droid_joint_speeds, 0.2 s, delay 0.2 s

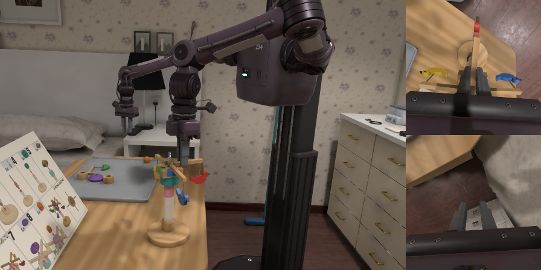R joints 76 69 -99 51 -70 10 30, 437 -622 111, 0 0 -100, 69 -73 0, 23. L joints 113 38 -125 100 -67 14 -30, 499 202 223, 1 1 -100, -1 100 1, 9. Torso joints 801. Base. Camera 852 976 520, -46 -85 -25, -89 46 4

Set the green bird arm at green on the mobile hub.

[0.00, 0.00, 0.00, 0.00, 0.00, 0.00, 0.00, 0.79, 0.00, 0.00, 0.00, 0.00, 0.00, 0.00, 0.00, 0.79, 0.000, 0.000, 0.000, 0.00]
